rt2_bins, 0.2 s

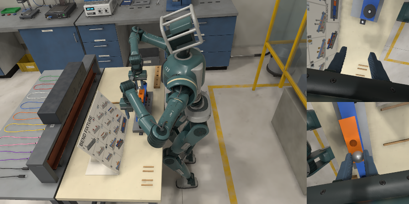R 309 15 205, 0 0 -100, 100 1 0, 23. L 311 285 216, 0 1 -100, -100 -1 0, 48. Base. Camera 61 1131 1099, 11 -73 -67, -99 -7 -9

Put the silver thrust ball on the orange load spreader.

0 124 140 122 128 128 128 255 128 128 128 128 128 128 144 128 128 128
